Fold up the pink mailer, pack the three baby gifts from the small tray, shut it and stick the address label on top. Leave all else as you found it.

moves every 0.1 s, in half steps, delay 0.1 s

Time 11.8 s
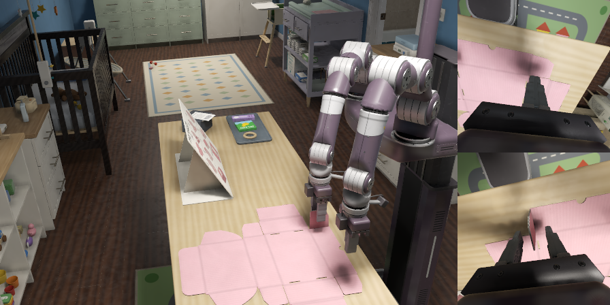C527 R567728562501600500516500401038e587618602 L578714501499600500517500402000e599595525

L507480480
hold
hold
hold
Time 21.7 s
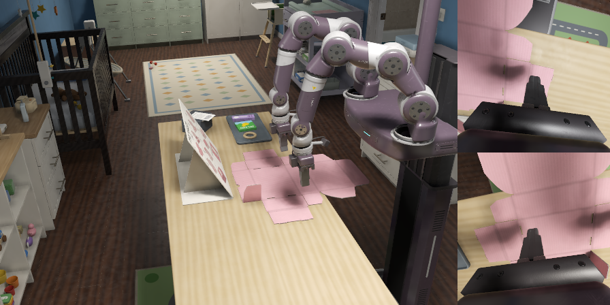C527 R548716660510599501518499402000e564594661 L560716594510600501517500402000e579595587

L503502496
hold
hold
B499496500
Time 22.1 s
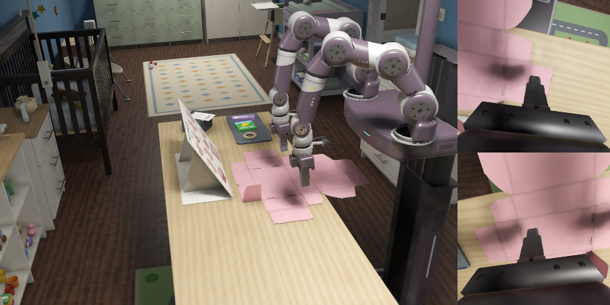C527 R548716660510599501518500402000e564594661 L560716593510600501517500402000e579595587

B495486499
B489472499
R503502510 B484460499
B482452498
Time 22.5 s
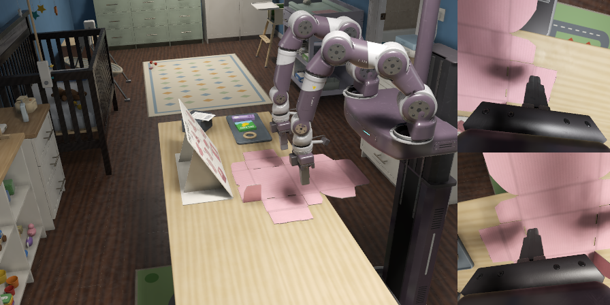C527 R549715665510599502518500402000e565593668 L561716598510599502517501402000e580595594

B481450497
B482453498
B486462499
B490474499
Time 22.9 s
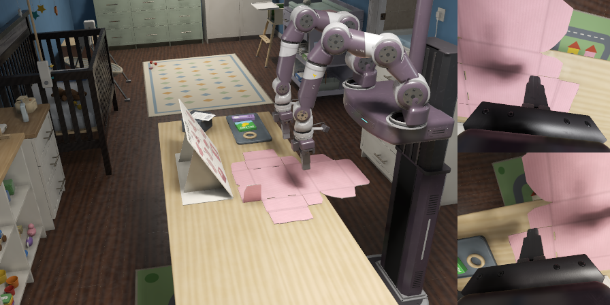C527 R554716691510599501517499401000e569594691 L565715624510600501517499401000e584595616

R500500491502500499500 B496488499
hold
hold
hold
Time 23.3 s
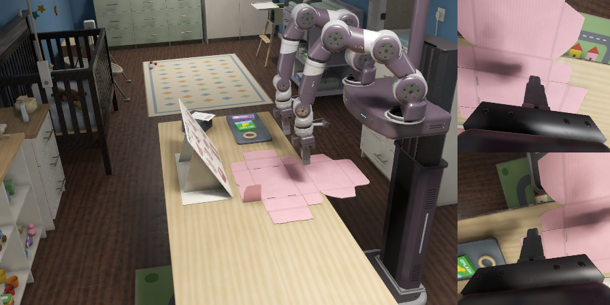C527 R555716697510599501516499401000e571594698 L566716631510600501516500401000e585595624

hold
hold
hold
hold
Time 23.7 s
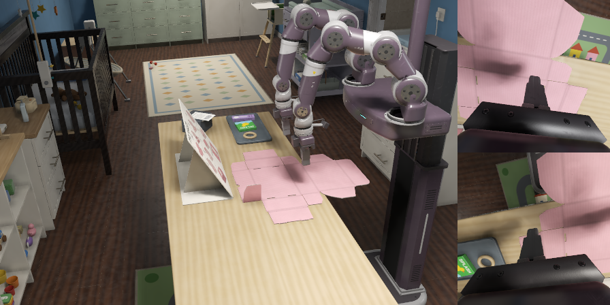C527 R555716697511599501517500401000e571594698 L566716631510600501516500401000e585595624

hold
R501520497 L501522497
R502542495 L503544496
R499564494 L500564496
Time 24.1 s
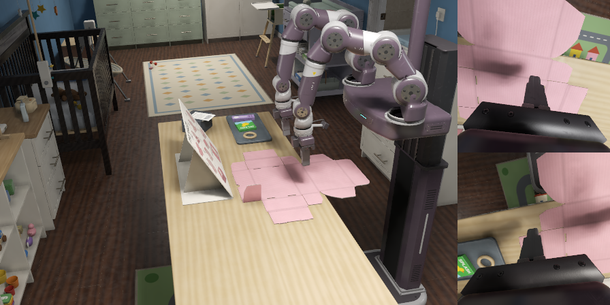C527 R555717697511599501517500401000e570595698 L566717630510600501516500401000e584596624

R498574492 L499574494500498500500
R498566492501498502500 L499566494
R501548493 L502550495
R504526495 L504528498
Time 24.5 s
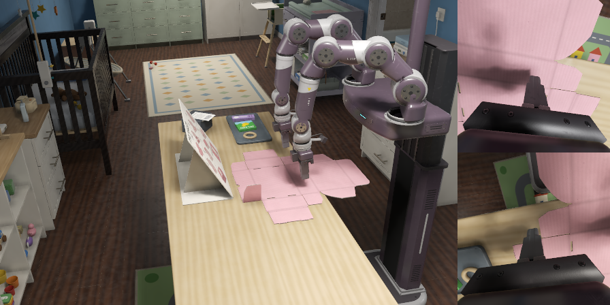C527 R554732696511599502517500401000e563608696 L565732629511599501517499401000e578609624

hold
hold
hold
L502502499502500499500
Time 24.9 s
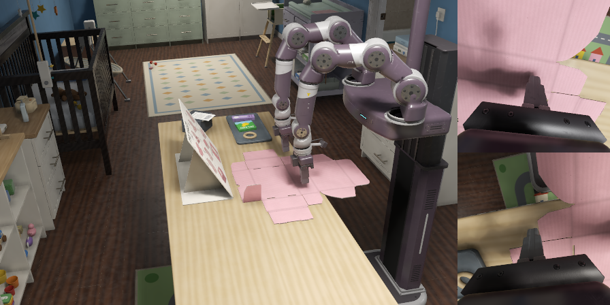C527 R554735695510599502517500402000e562611696 L566735629510599501517500402000e577612624

hold
hold
R501500497
hold
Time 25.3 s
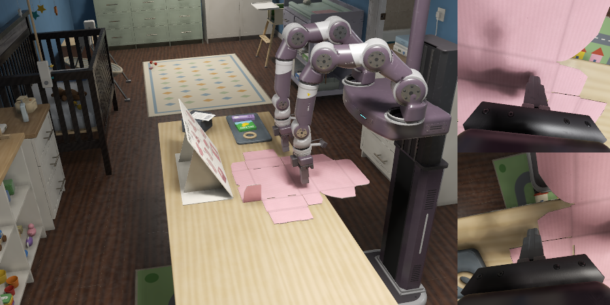C527 R554735695510599502517500402000e563611696 L566735629511599502517500402000e577612624

R502502499
hold
hold
R501510506 L502508504
R501520511 L505514509
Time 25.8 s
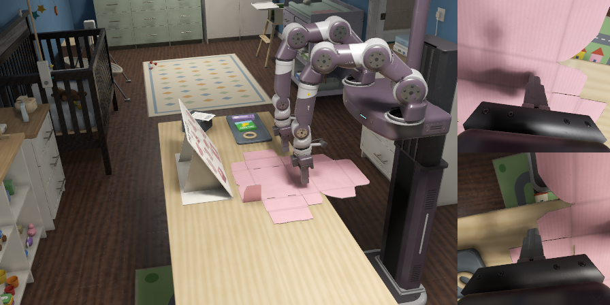C527 R554735695510599502517500402000e562611695 L566735629511599502517500402000e577612624

R502522508 L506518506498500501500
R501518502 L503516501
R502514499 L502514499
R502510499 L502512499
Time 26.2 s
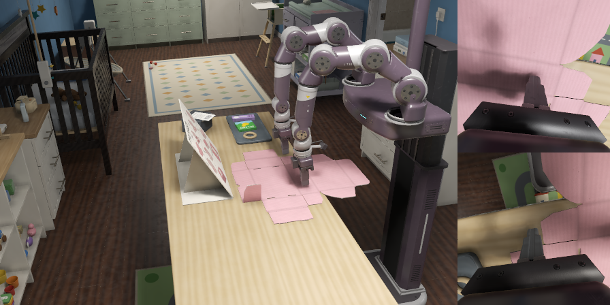C527 R554739697511599502517500401000e561615697 L566738630510599501517499402000e577615625

R502510499 L502508499
R502508499 L502508499
hold
hold
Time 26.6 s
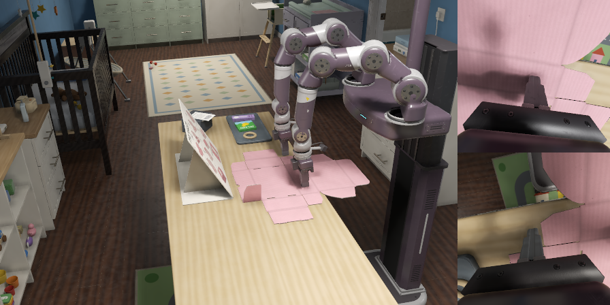C527 R554740696510599502517500402000e561616697 L566740630510599501517499402000e576616626

R502502499 L502510499
R502500499500498500500 L502514499
R502502492500494500500
R503504485499490498500
R501504486497488499500 L502514499
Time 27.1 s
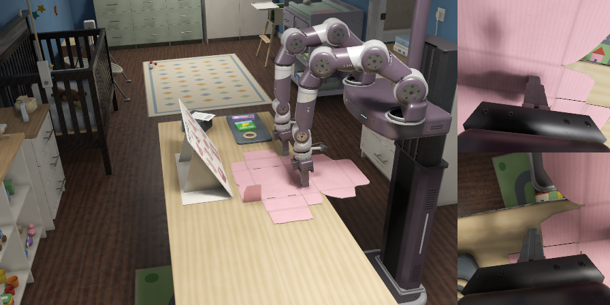C527 R554740696510599502519500402000e561616696 L566740630510600501517499402000e576617626

R500504488497490504500
R501498490497494515500
R501492490493498529500 L502514499502500499500
R502488492492500536500
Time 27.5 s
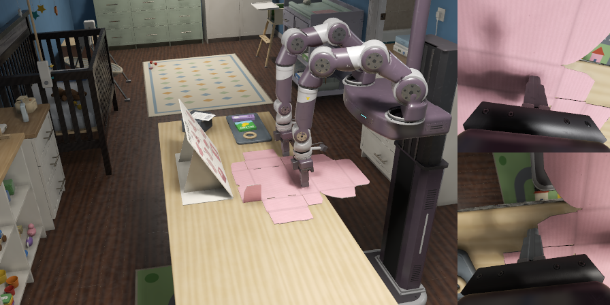C527 R554740694505600501526500403000e562616695 L566740630510600501518499402000e576617626

R504488491494502535500 L503516501
R507486487492514523500
R508482482491526509500
R508474477494520501500
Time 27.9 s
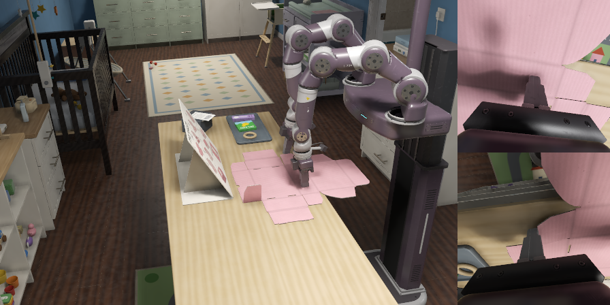C527 R554737694481598497520501402000e565613695 L566740630510600501518499402000e576617625

R510470472
R510472465
R511478458499498494500
R512486450501492486500
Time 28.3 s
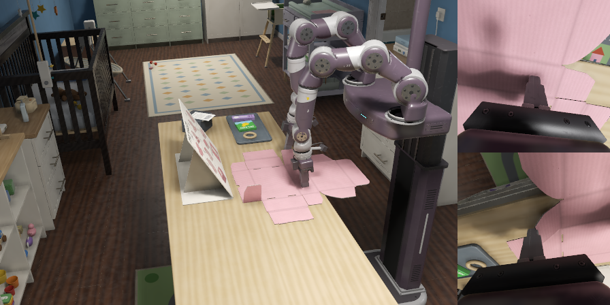C527 R555729689479598498512500401000e569605691 L566740630510600501518499402000e576617625

R509496445503490480500
R507500446503494473500
R507506446503498469500
R506514449503500473500
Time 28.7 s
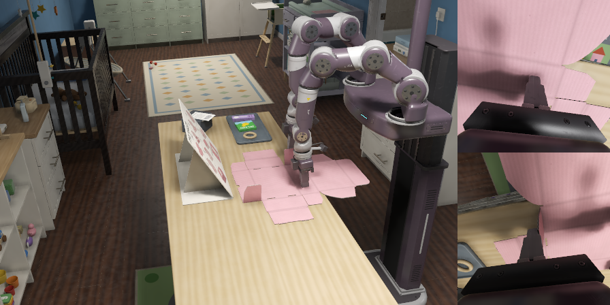C527 R558727678494600500517501401000e569602681 L566740630509600501518500402000e576617625

R505522451505500479500
R506530458
R505534468498500496500
R505534479
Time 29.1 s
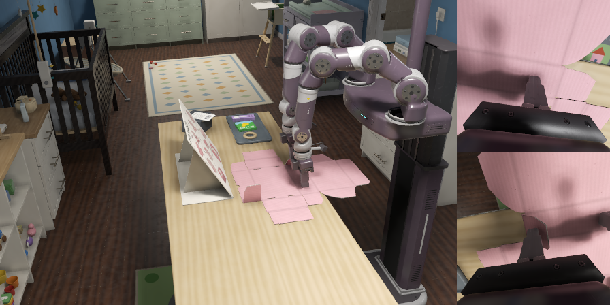C527 R559732667510599503517501401000e566608672 L566740630510600501518500402000e576617626

R502530487 L502512499
R502522492 L503494494
R501516493 L506476483
R503512496 L512468455
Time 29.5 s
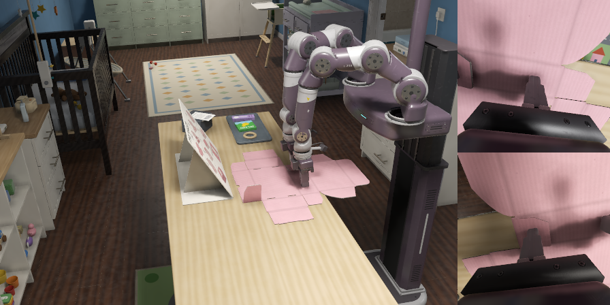C527 R560738664511599502517500402000e566614669 L566739630510599502517500402000e576616625

R502512499 L518474429
L520488416
Re487500489 L517498411
Re487498489 L517508411
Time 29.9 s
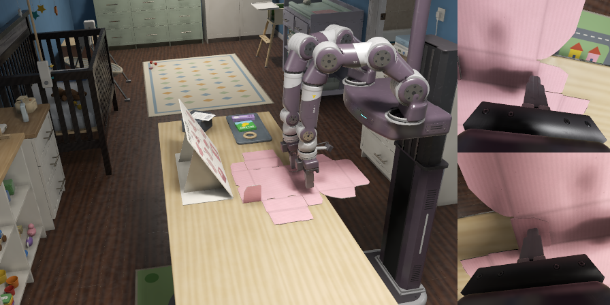C527 R560738664510599501517500401000e566614669 L569733616510600502517500402000e578610614

Re490500490 L517516415
Re491502491 L514520431
L512522450
L506522474
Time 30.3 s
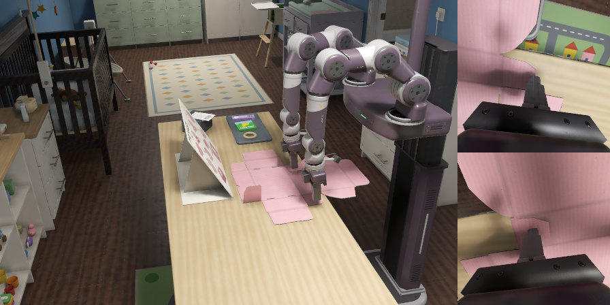C527 R560738664510599502517500401000e565614669 L572736598510599502517500402000e578612598

L502520492
L500516500
L500512500
Re491502491 L500510500
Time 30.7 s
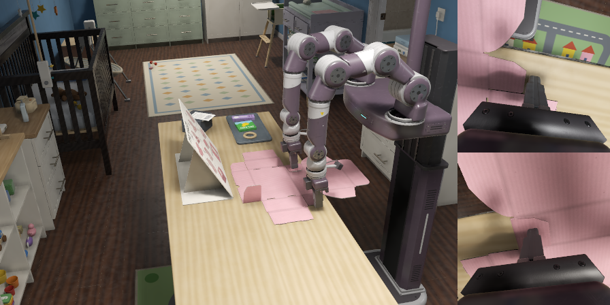C527 R560738664510599502517500401000e565614669 L573740594510599502518500402000e578615595

L500508500
hold
hold
R502514499 L500502500
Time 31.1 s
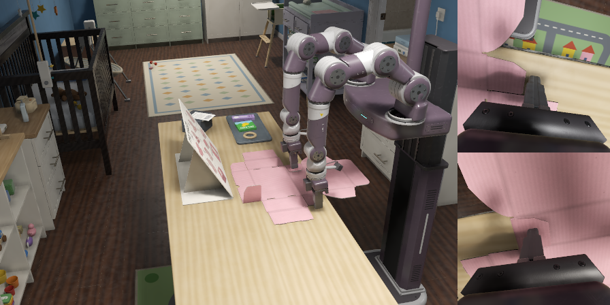C527 R560738664510599502517500401000e565614668 L573741594510599501517500402000e577616595

L500500500
L497500506503506501500
L492502511503510501500
L494504510500510500500
L498504508499508503500
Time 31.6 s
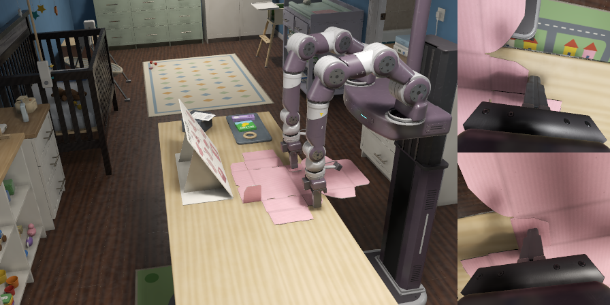C527 R560738664510599502517500401000e564614668 L572740596510599502513501401000e577616596

L500498504498506517500
Re500506500 L500492504496502530500e509476504
Re501506502 L501488506494500535500e509478504
L499488507494498535500
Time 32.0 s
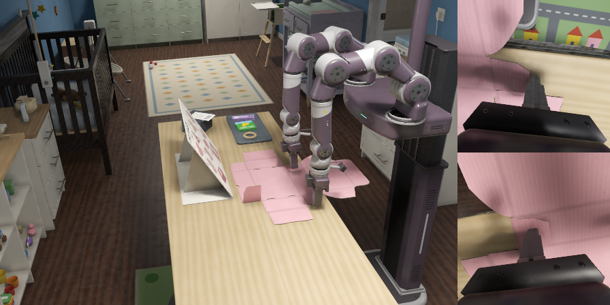C527 R560738664510599502517500401000e565614669 L571739596494600499510499400000e578614597

Re493506492 L500486512499486523500
L500482516504474511500
L501474522505480504500
L499470528
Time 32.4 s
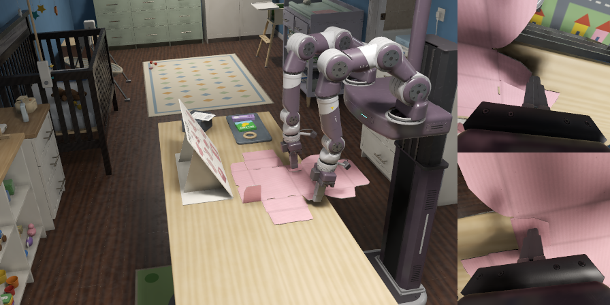C527 R560738664510600502517500401000e564614668 L571735598479598495522500403000e580611599

L497472536
L496478543502502495500
L493486550504508486500
L489496554505510479500
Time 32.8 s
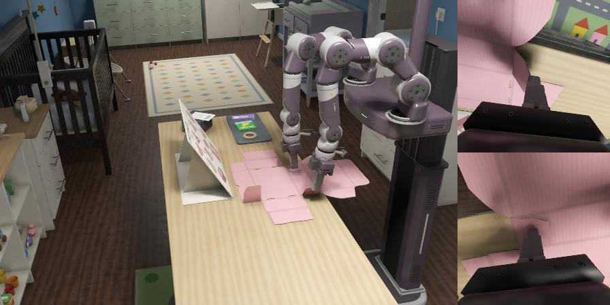C527 R560738664509600502517500401000e564614668 L571728605483598496522500403000e582603606

L487500551506506474500
L488506550507502471500
L490514549506502474500
L489522547505500479500
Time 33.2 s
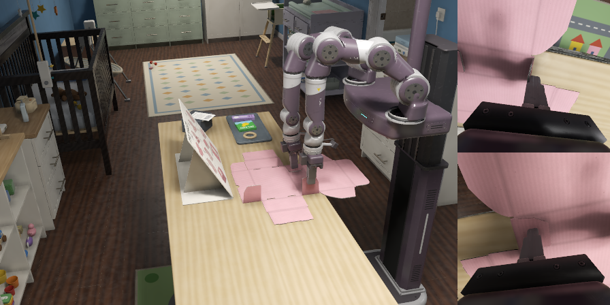C527 R560738664510600501517500401000e564614668 L569728616502600500518500402000e577602614

L488528541503500489500
L493534533503500496500
L496534523
L496532514
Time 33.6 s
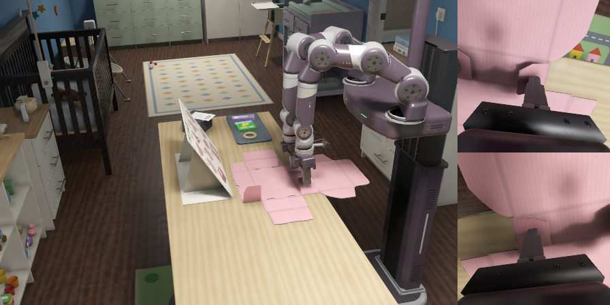C527 R560738664510599501517500401000e564614668 L567734625510599501518500402000e574609621

L498520505
hold
hold
hold
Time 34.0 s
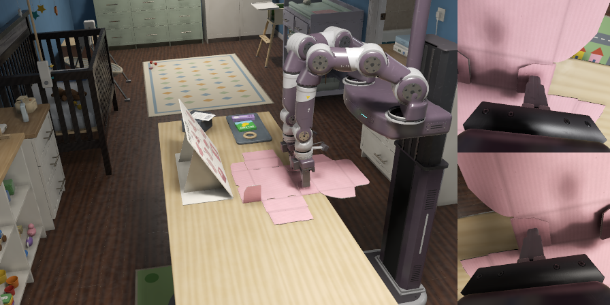C527 R560738664510599501517500401000e564614668 L566737626510599502518500402000e573613622

L499508503
R502510499 L500506504
R502490499 L501482502
R500462500 L499454498
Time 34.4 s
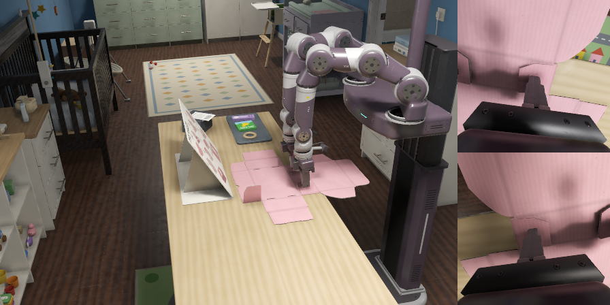C527 R560738664510599502517500401000e564614668 L566737627510599502518500402000e573614623

R498426501500498500500 L492428493
R488412502499498503500 L480418488498500505500
R452440504499500510500 L447448479497500511500
R414478509499500514500 L413490470496500514500
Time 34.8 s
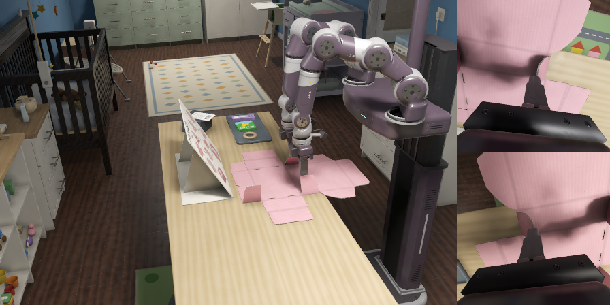C527 R557722664508600501518499402000e568601671 L562722624507600501518500402000e578600621

R396508518500500512500 L394520474497500511500
R398526531499500507500 L394534485499500507500
R406532540 L399540494
R413534545 L402542497
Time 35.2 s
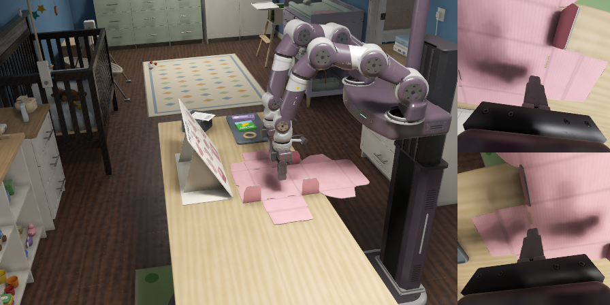C527 R535725669501600500518500402000e563604678 L539726620501600501518500402000e573606617

R416536546 L403542498
R413536545 L405542497
R410536545 L420536496499500503500
R415536544 L442526498
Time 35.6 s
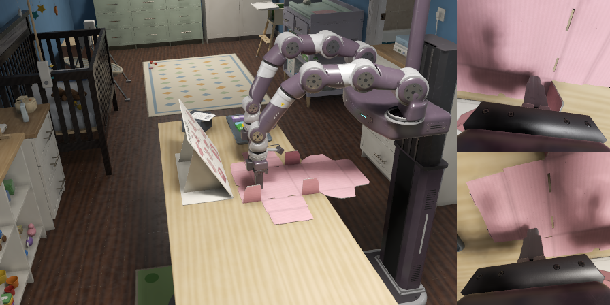C527 R515732679501600500518500402000e555617686 L518734620501600500518500402000e567626616

R432530538 L470516498
R449524528
R474520514 L502510499
R493520504 L503516501
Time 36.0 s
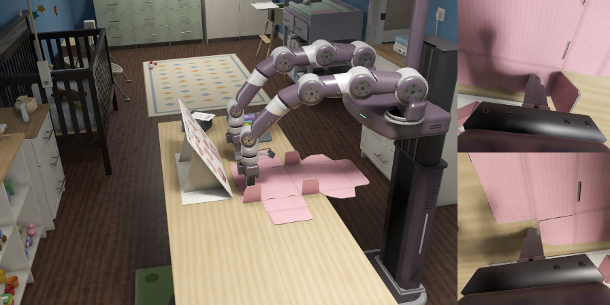C527 R501738686501600500518500402000e551633693 L512737619500600500518500402000e566636615

R499516498 L502516499
R502512499 L502512499
R502508499 L502510499
R502508499 L502508499
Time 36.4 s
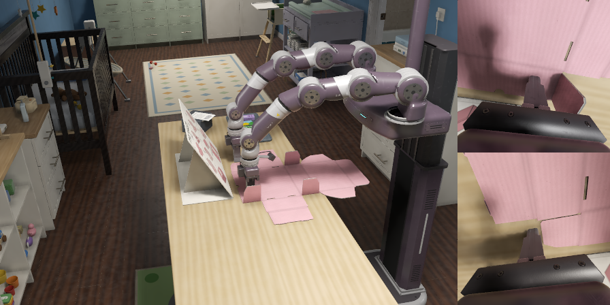C527 R500740686500600500518500402000e551637693 L512740619500600500518500402000e566639615

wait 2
R502504499 L502510499
R502500499 L502514499
R502500492500494500500
R500502484500490500500
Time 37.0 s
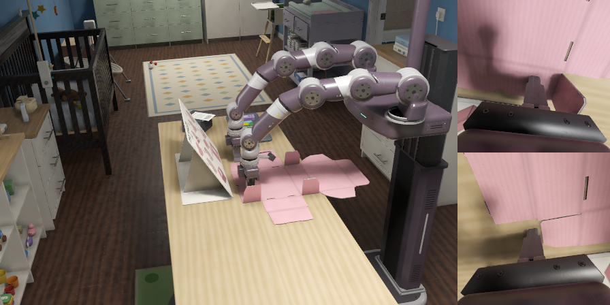C527 R501740686500600500518500402000e551637693 L512740619500600500518500402000e566640615

R499504487500488500500
R500502491499490503500
R500498491495494516500
R501492490493498529500 L503514501
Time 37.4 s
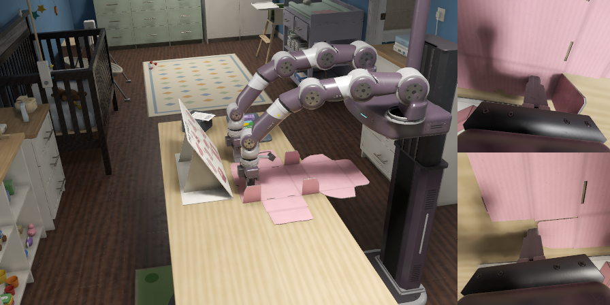C527 R500740684499600500526500403000e551637692 L512740619500600500518500402000e566640615

R504488491494500526500
R506484490496502518500
R507482487495514507500
R508480482494526501500
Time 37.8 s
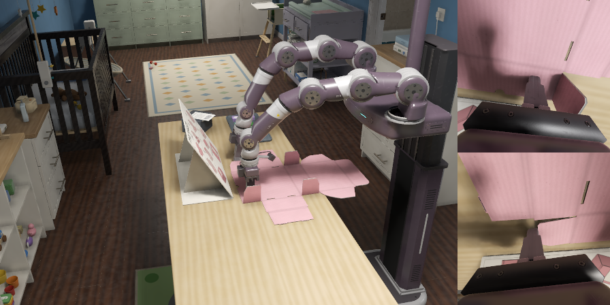C527 R500738683480598497525502403000e552627691 L512740619500600500518500402000e566640615

R510474476495520498500
R510470472496508497500
R510472465498502496500
R513478457499498494500
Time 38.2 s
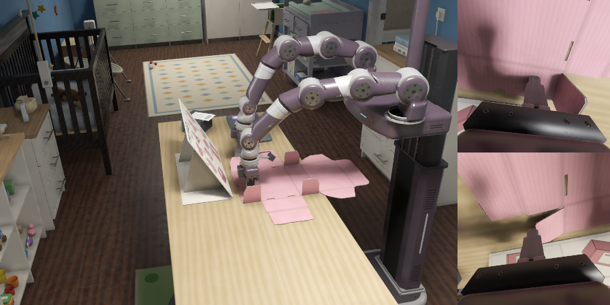C527 R501731680479598497512500401000e554620689 L512740619500600499518499402000e566640615

R512486448501492490500
R511496446504488486500
R508500448502492483500
R510508447501498481500
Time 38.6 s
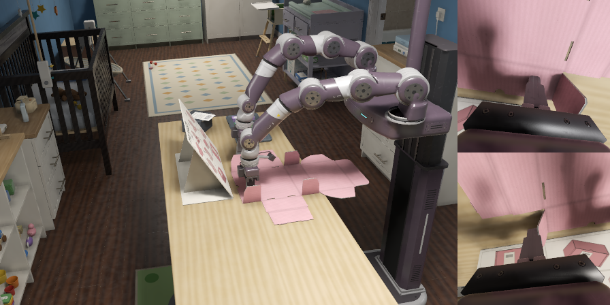C527 R503726670486599498517501401000e555618683 L512740619500600500518500402000e566640615

R511516449502500483500
R511522453501500486500
R507530459501500493500
R505536468
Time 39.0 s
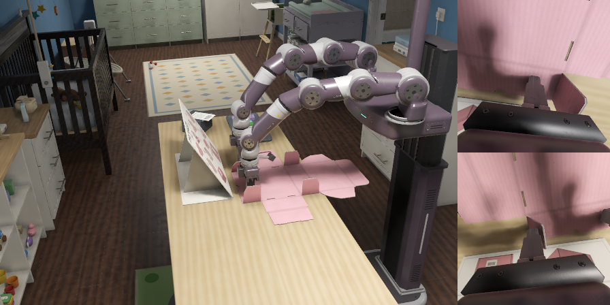C527 R505729659499600500518500402000e555628677 L512740619500600500518500402000e566640615

R506536478
R504532486
R502524492
R502514495 L504510500500502500500
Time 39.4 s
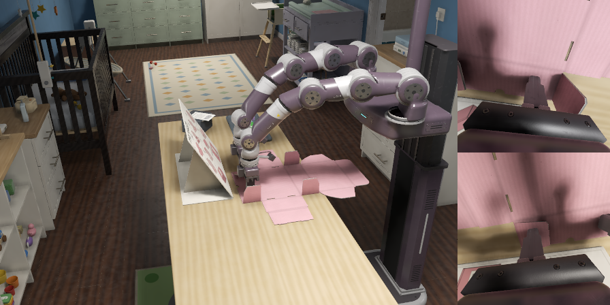C527 R506736654500600500518500402000e556636674 L512740619500600500518500402000e566640615

R501488497500492500500 L505490497502508499500
R500464500500484500500 L505470497503514501500
R503470501500488500500 L504470498503510501500
R505490502 L504488500500504500500
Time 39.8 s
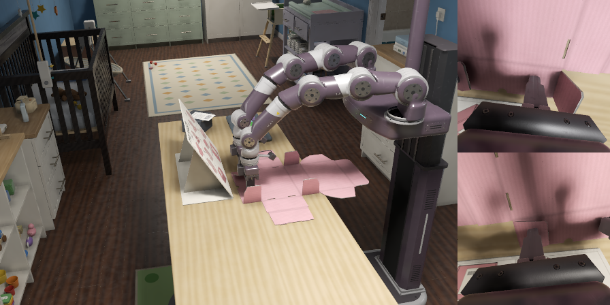C527 R506734653500600500524500403000e556633673 L512737619499600501512501401000e566636615

hold
L502502499
hold
hold
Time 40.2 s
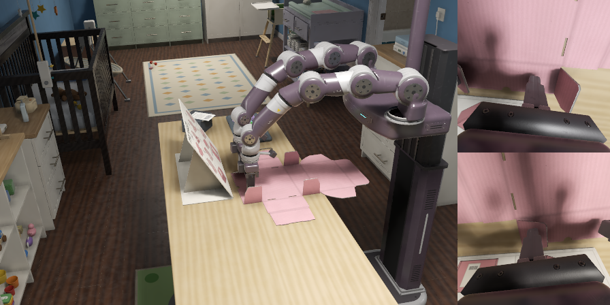C527 R506732653500600500526500403000e556632673 L513735619500600501510501401000e566634615

L503500501
hold
R501480502500492500500 L504478498503508501500
R502444504500476500500 L505436493505522502500
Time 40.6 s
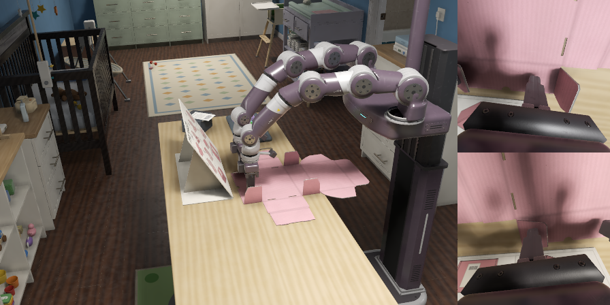C527 R506732653500600500526500403000e556632673 L513735619500600501511501401000e566634615

R503434505500464500510 L509424495506532503510
R504452507500462500509 L515448503506536503508
R503474510500462500512 L518476508506536503515
R501488511499462498500 L518496513507534505500
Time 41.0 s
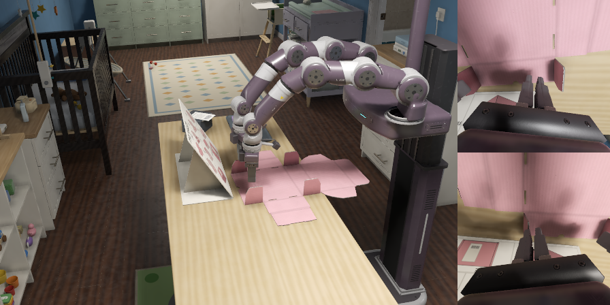C527 R506721654499600500548500412008e557621674 L514722618498600506489506401010e568620613

R500492512499462498510 L520502516507534505512
R500490512500464500500 L522504515507534505500
R504490511500464500509 L524504514507534505508
R503492510500464500500 L524504514506534506500
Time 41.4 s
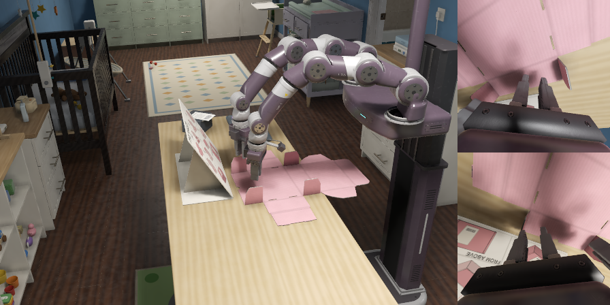C527 R506718657500600500571500430028e557618676 L518722621496599512463510408023e569616612

R500494509500462500510 L523504517507534508509
R501496511500462500500 L523506517507536505500
R501498511500464500509 L521508518507536505509
R499500510500464500500 L523512521507534508500
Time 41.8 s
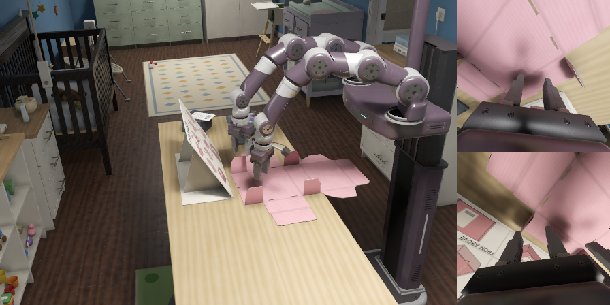C527 R506716659500600500588500453047e557617677 L523723625495598518439511422040e570613613

R497502511500462500510 L522514524507534508511
R497506511500462500500 L523516529507534508500
R497508511500464500509 L522522531506534511511
R499508510501464502500 L523526533506534511500
